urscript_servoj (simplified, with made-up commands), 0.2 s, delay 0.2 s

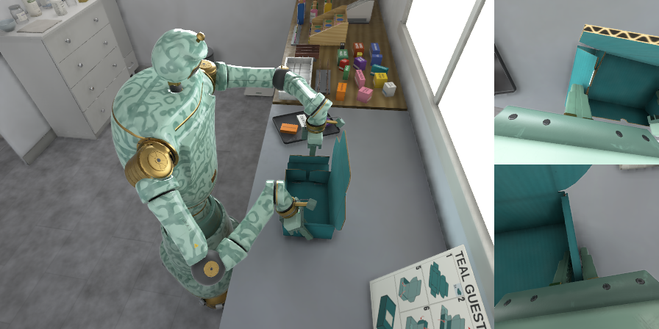R joints 53 37 -61 115 59 -110 89, 534 -175 25, 54 -7 -84, 9 -99 14, 17. L joints 88 26 -74 93 123 -125 113, 520 108 125, 0 0 -100, 7 -100 0, 0. Torso joints 266. Base. Camera 510 -737 927, -20 67 -72, 98 21 -7
right: servoj([0.9290, 0.6395, -1.0586, 2.0020, 1.0332, -1.9127, 1.5564])
right: rq_move(216)
left: servoj([1.5335, 0.4533, -1.2980, 1.6290, 2.1495, -2.1873, 1.9732])
left: rq_move(255)
set_torso([0.266])
set_base([0.000, 0.000, 0.0000])

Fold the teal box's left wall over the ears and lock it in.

right: servoj([0.9235, 0.6363, -1.0683, 2.0053, 1.0009, -1.9127, 1.5621])
right: rq_move(221)
left: servoj([1.5102, 0.3272, -1.3094, 1.5367, 2.0853, -2.1627, 1.9867])
left: rq_move(148)
set_torso([0.265])
set_base([0.000, 0.000, -0.0005])
